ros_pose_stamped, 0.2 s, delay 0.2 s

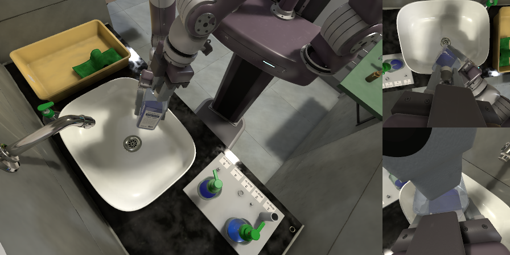R 501 -130 970, 78 41 -47, 58 -75 32, 67. L 469 -112 1070, 25 -19 -95, -46 -89 6, 28. Base. Camera 679 83 1476, -40 -16 -90, -59 79 13
right_pose: {position: {x: 0.5005, y: -0.1299, z: 0.9697}, orientation: {x: -0.781, y: -0.356, z: -0.513, w: 0.028}}
right_gripper: {position: 0.0668}
left_pose: {position: {x: 0.4692, y: -0.1121, z: 1.0697}, orientation: {x: 0.960, y: -0.229, z: 0.148, w: 0.064}}
left_gripper: {position: 0.0281}
base: {forward: 0.0000, left: 0.0000, turn_left: 0.000}

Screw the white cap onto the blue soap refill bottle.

right_pose: {position: {x: 0.5007, y: -0.1302, z: 0.9703}, orientation: {x: -0.781, y: -0.355, z: -0.513, w: 0.029}}
right_gripper: {position: 0.0612}
left_pose: {position: {x: 0.4691, y: -0.1119, z: 1.0699}, orientation: {x: 0.897, y: -0.413, z: 0.154, w: 0.034}}
left_gripper: {position: 0.0180}
